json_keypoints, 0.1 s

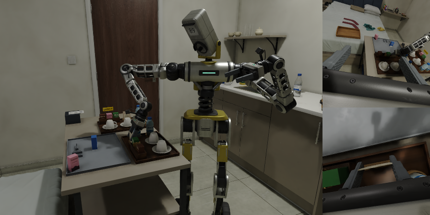R 259 -458 57, 24 -42 -87, -87 -49 -1, 59. L 426 84 446, 24 -93 -29, -96 -27 7, 110. Base. Camera 1488 -104 587, -96 -13 -26, -13 99 -1
{"right": {"points": [230.4, -407.5, 161.5, 294.1, -438.9, 57.0, 224.9, -477.7, 56.6]}, "left": {"points": [397.6, 195.2, 480.8, 363.7, 66.5, 450.5, 488.5, 101.6, 440.9]}, "base": [0.0, 0.0, 0.000]}

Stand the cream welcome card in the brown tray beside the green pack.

{"right": {"points": [229.5, -408.1, 161.6, 300.7, -435.3, 57.2, 216.7, -482.4, 56.6]}, "left": {"points": [397.6, 195.0, 480.8, 363.8, 66.3, 450.6, 488.5, 101.4, 440.9]}}
